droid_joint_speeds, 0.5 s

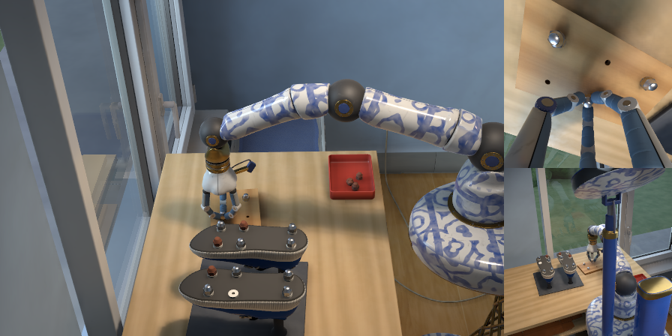R joints 13 69 10 47 -10 65 -95, 689 -97 34, 0 0 -100, -1 100 0, 12, tips 0 -14 146, 12 7 146, -13 7 146. Torso joints 588. Base. Camera 473 1354 1278, 7 -80 -60, -100 -5 -6

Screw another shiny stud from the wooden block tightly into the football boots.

[-0.04, -0.29, 0.14, 0.15, -0.09, 0.16, -0.48, 1.00, 0.000, 0.000, 0.000, 0.000, 0.000, 0.000, 0.000, 0.000, 0.000, 0.000, 0.000, 0.000, 0.000]
